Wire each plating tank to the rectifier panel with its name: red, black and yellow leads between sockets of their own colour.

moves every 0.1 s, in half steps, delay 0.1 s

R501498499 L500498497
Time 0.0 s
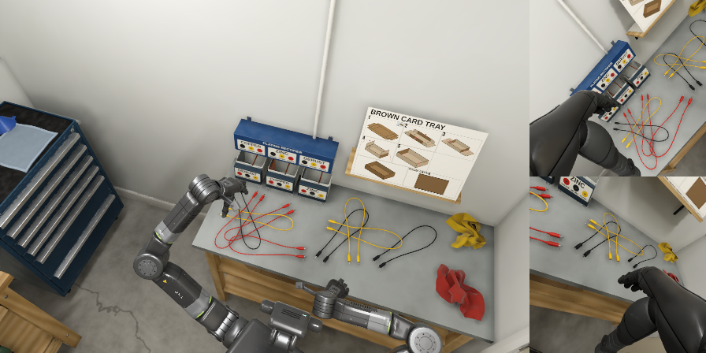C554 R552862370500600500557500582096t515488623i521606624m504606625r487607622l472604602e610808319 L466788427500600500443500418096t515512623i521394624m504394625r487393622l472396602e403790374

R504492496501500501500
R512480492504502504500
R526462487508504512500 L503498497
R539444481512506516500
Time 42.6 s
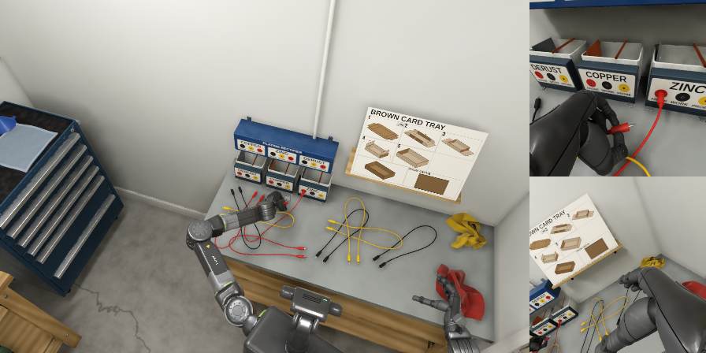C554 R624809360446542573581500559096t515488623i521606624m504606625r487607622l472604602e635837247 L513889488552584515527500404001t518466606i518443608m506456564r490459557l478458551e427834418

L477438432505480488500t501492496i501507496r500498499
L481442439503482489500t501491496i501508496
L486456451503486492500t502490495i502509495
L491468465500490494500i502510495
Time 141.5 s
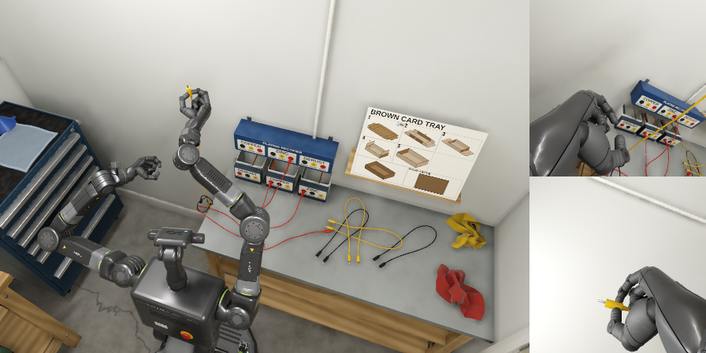C554 R431712484451466580585500552001t518535606i519557608m507545563r490543556l478542550e485776398 L389810478591542502502500400010t517471607i518435608m506457574r490460566l479461560e292836418

hold
hold
hold
hold
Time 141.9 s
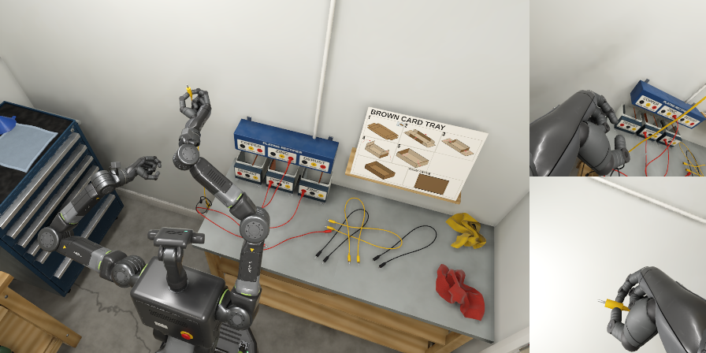C554 R432712484451466580585500552001t518535606i519557608m507545563r490543556l478542550e485776398 L389810478591542502502500400010t517471607i518435608m506457574r490460566l479461560e292836418

hold
hold
hold
hold
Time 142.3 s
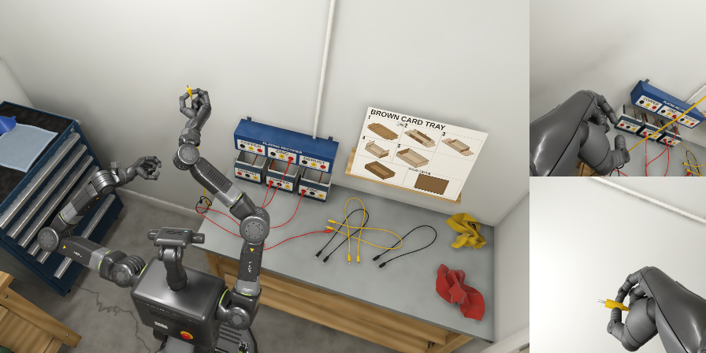C554 R432712484451466580585500552001t518535606i519557608m507545563r490543556l478542550e485776398 L389810478591542502502500400010t517471607i518435608m506457574r490460566l479461560e292836418

hold
hold
hold
hold
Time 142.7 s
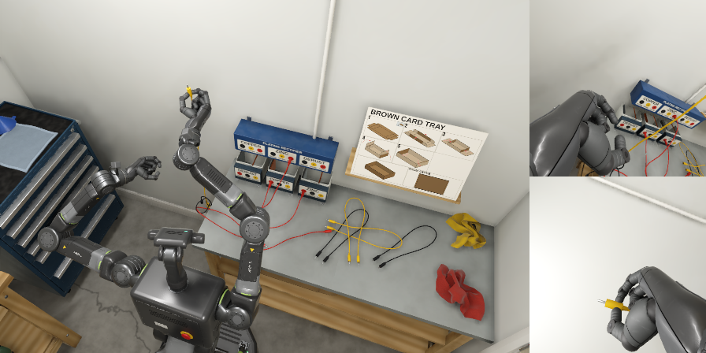C554 R432712484451466580585500552001t518535606i519557608m507545563r490543556l478542550e485776398 L389810478591542502502500400010t517471607i518435608m506457574r490460566l479461560e292836418

Rt503517490
hold
hold
hold
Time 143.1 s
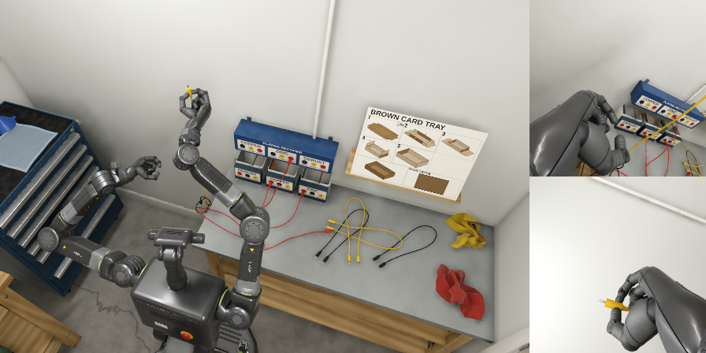C554 R432712484451466580585500552001t519535606i520557608m507545563r490543556l478542550e485776398 L389810478591542502502500400010t517471607i518435608m506457574r490460566l479461560e292836418

hold
hold
hold
hold
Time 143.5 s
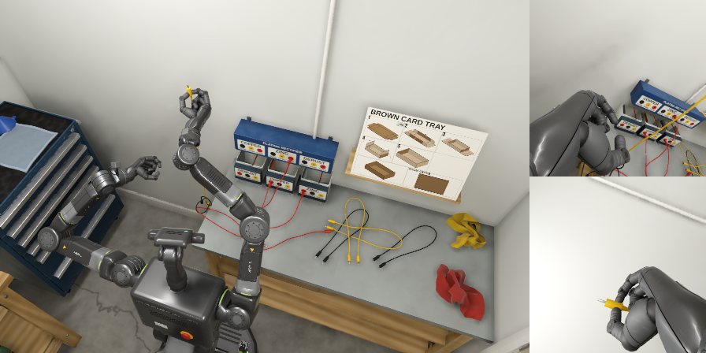C554 R432712484451466580585500552001t519535606i520557608m507545563r490543556l478542550e485776398 L389810478591542502502500400010t517471607i518435608m506457574r490460566l479461560e292836418

hold
hold
hold
hold
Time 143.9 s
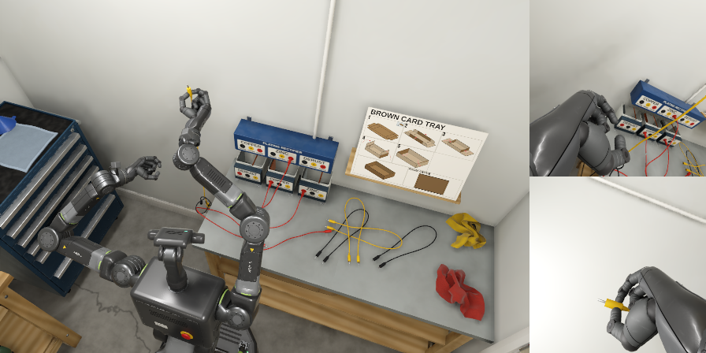C554 R431712484451466580585500552001t519535606i520557608m507545563r490543556l478542550e485776398 L389810478591542502502500400010t517471607i518435608m506457574r490460566l479461560e292836418

hold
hold
hold
hold
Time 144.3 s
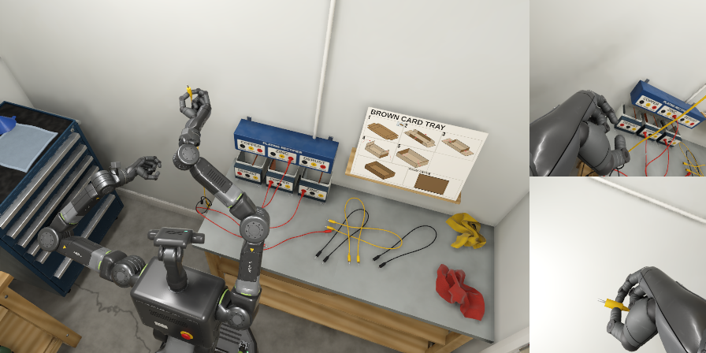C554 R432712484451466580585500552001t519535606i520557608m507545563r490543556l478542550e485776398 L389810478591542502502500400010t517471607i518435608m506457574r490460566l479461560e292836418

hold
hold
hold
hold
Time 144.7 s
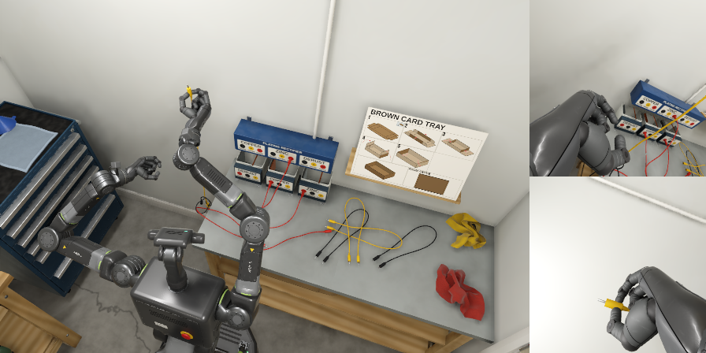C554 R432712484451466580585500552001t519535606i520557608m507545563r490543556l478542550e485776398 L389810478591542502502500400010t517471607i518435608m506457574r490460566l479461560e292836418

hold
hold
hold
hold
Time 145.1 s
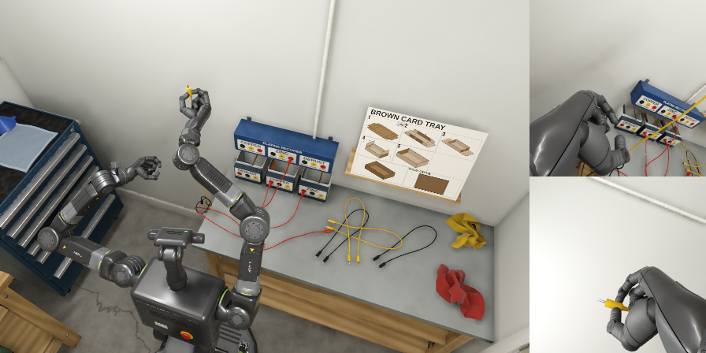C554 R432712484451466580585500552001t519535606i520557608m507545563r490543556l478542550e485776398 L389810478591542502502500400010t517471607i518435608m506457574r490460566l479461560e292836418

hold
hold
hold
hold
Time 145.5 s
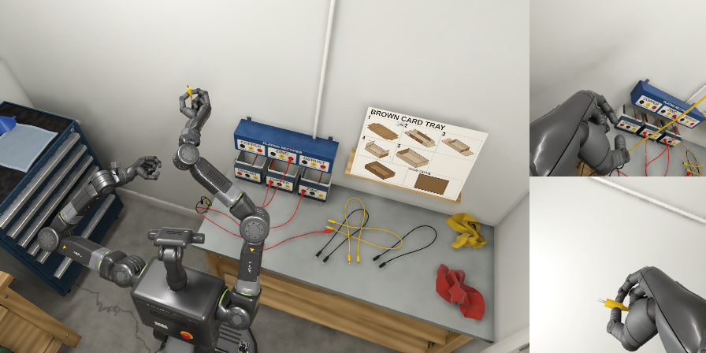C554 R432712484451466580585500552001t519535606i520557608m507545563r490543556l478542550e485776398 L389810478591542502502500400010t517471607i518435608m506457574r490460566l479461560e292836418

hold
hold
hold
hold
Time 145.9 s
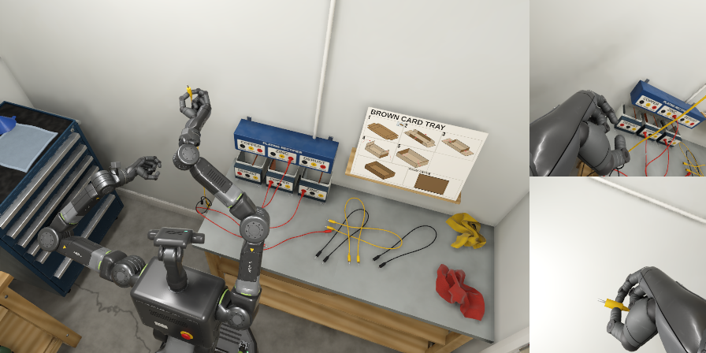C554 R432712484451466580585500552001t519535606i520557608m507545563r490543556l478542550e485776398 L389810478591542502502500400010t517471607i518435608m506457574r490460566l479461560e292836418

hold
hold
hold
hold
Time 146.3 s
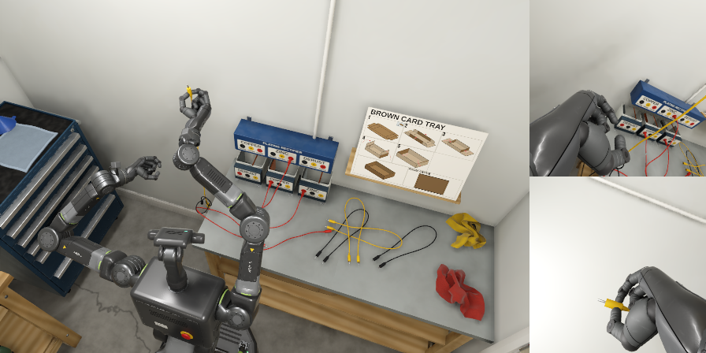C554 R432712484451466580585500552001t519535606i520557608m507545563r490543556l478542550e485776398 L389810478591542502502500400010t517471607i518435608m506457574r490460566l479461560e292836418

hold
hold
hold
hold
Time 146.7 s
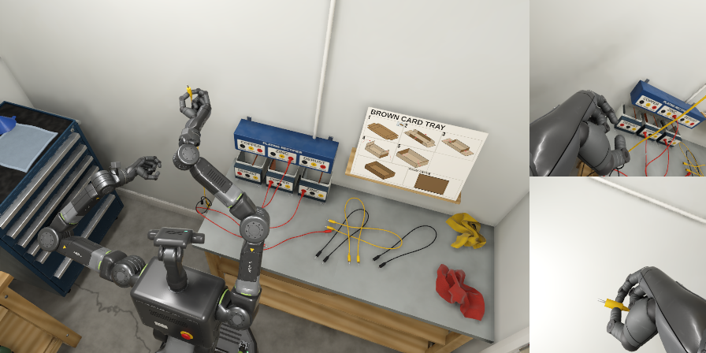C554 R432712484451466580585500552001t519535606i520557608m507545563r490543556l478542550e485776398 L389810478591542502502500400010t517471607i518435608m506457574r490460566l479461560e292836418

hold
hold
hold
hold
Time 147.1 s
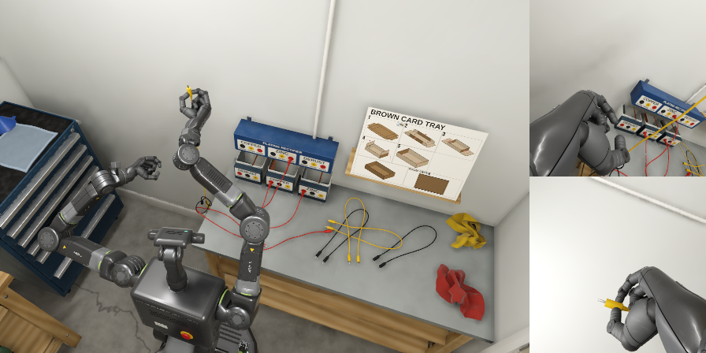C554 R432712484451466580585500552001t519535606i520557608m507545563r490543556l478542550e485776398 L389810478591542502502500400010t517471607i518435608m506457574r490460566l479461560e292836418

hold
hold
hold
hold
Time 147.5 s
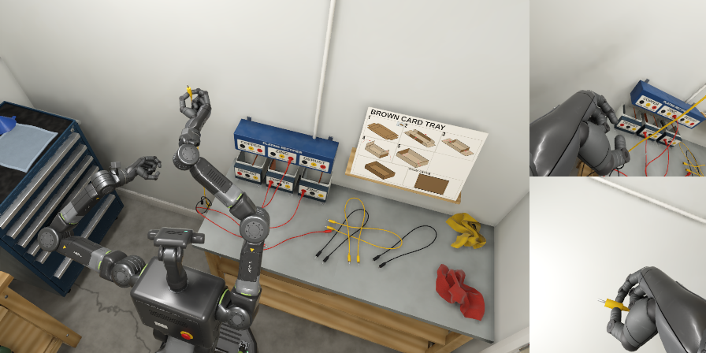C554 R432712484451466580585500552001t519535606i520557608m507545563r490543556l478542550e485776398 L389810478591542502502500400010t517471607i518435608m506457574r490460566l479461560e292836418

hold
hold
hold
hold
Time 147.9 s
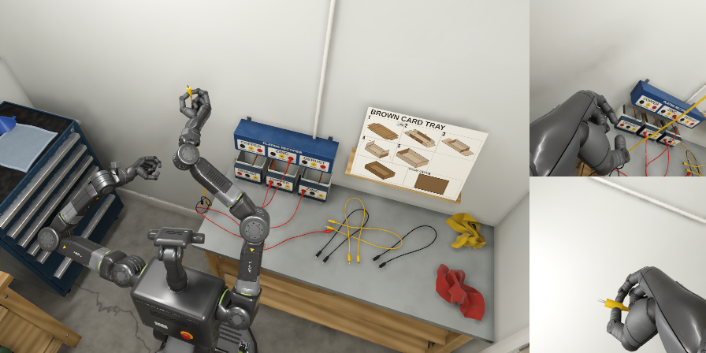C554 R432712484451466580585500552001t519535606i520557608m507545563r490543556l478542550e485776398 L389810478591542502502500400010t517471607i518435608m506457574r490460566l479461560e292836418

hold
hold
hold
hold
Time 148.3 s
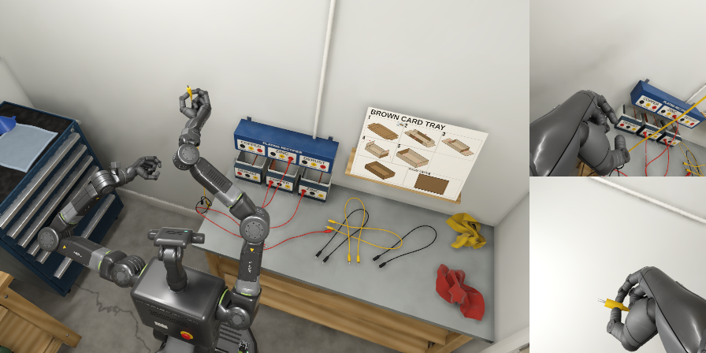C554 R432712484451466580585500552001t519535606i520557608m507545563r490543556l478542550e485776398 L389810478591542502502500400010t517471607i518435608m506457574r490460566l479461560e292836418

hold
hold
hold
hold
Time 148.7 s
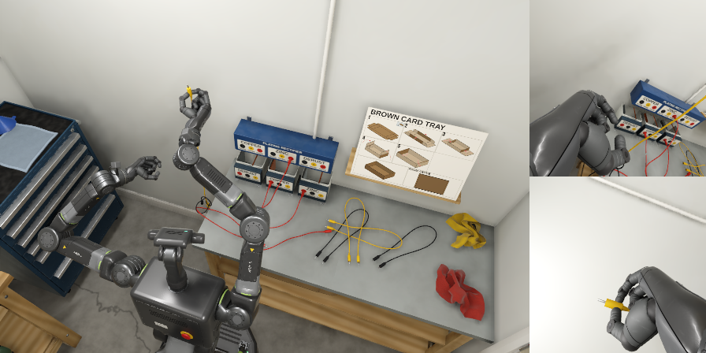C554 R432712484451466580585500552001t519535606i520557608m507545563r490543556l478542550e485776398 L389810478591542502502500400010t517471607i518435608m506457574r490460566l479461560e292836418

hold
hold
hold
hold
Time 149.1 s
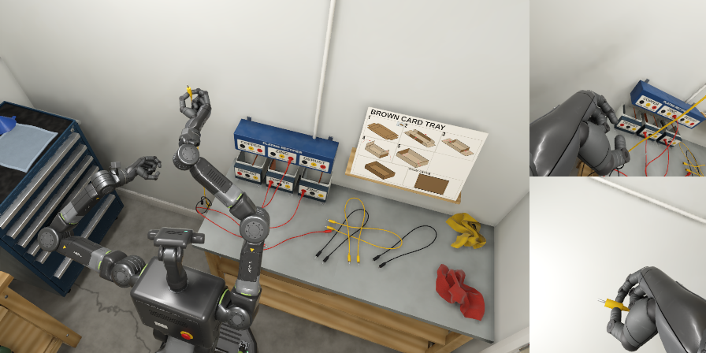C554 R432712484451466580585500552001t519535606i520557608m507545563r490543556l478542550e485776398 L389810478591542502502500400010t517471607i518435608m506457574r490460566l479461560e292836418

R515494492
R528490489
R542486484
R548486481
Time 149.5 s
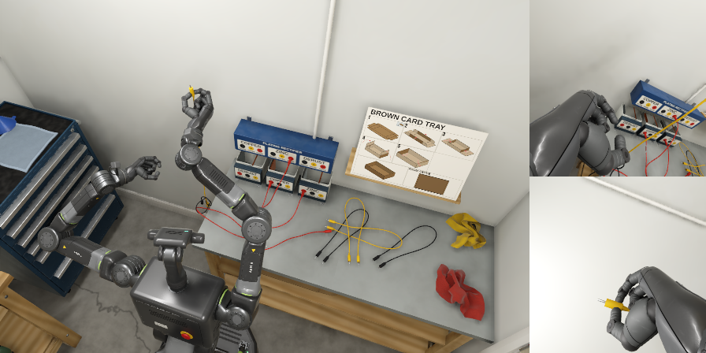C554 R434711483451466580585500552001t519535606i520557608m507545563r490543556l478542550e487776398 L389810478591542502502500400010t517471607i518435608m506457574r490460566l479461560e292836418

R551484481
R548484481
R548484481
R548484481
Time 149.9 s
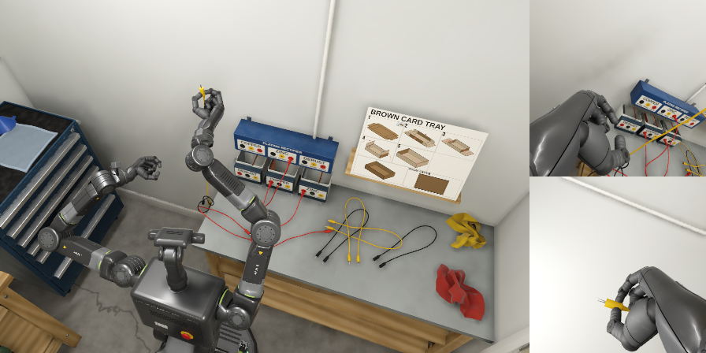C554 R444709480451466580585500552001t519535606i520557608m507545563r490543556l478542550e494776396 L389810478591542502502500400010t517471607i518435608m506457574r490460566l479461560e292836418

R548482481
R549480483
R551478481
R548476481
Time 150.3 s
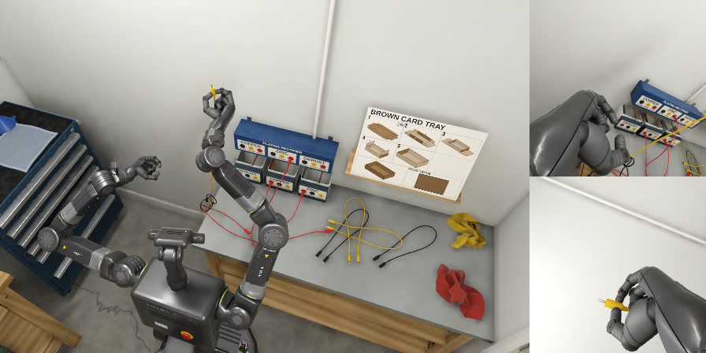C554 R453706477451466580585500552001t519535606i520557608m507545563r490543556l478542550e499776393 L389810478591542502502500400010t517471607i518435608m506457574r490460566l479461560e292836418

R548474481
R545474481
R543474483t503517491
R543472483
